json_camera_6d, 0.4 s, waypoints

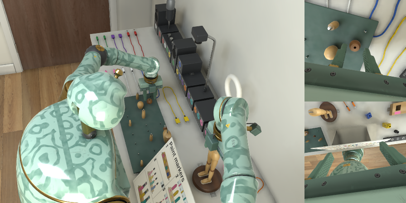R 193 171 1045, -4 69 72, 34 69 -64, 110. L -12 -22 1780, -4 69 72, 96 -16 21, 39. Base. Camera 1322, 4 -69 -72
{"right": {"position": [0.193, 0.171, 1.045], "rotation": [0.941, -0.217, 0.259, 0.336, 0.689, -0.642], "gripper": 0.110}, "left": {"position": [-0.012, -0.022, 1.780], "rotation": [-0.260, -0.704, 0.661, 0.965, -0.163, 0.206], "gripper": 0.039}, "base": [0.000, 0.000, 0.000]}

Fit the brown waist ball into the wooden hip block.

{"right": {"position": [0.193, 0.171, 1.045], "rotation": [0.941, -0.217, 0.259, 0.336, 0.689, -0.642], "gripper": 0.110}, "left": {"position": [-0.014, -0.005, 1.800], "rotation": [-0.260, -0.704, 0.661, 0.965, -0.163, 0.206], "gripper": 0.039}, "base": [0.000, 0.000, 0.000]}
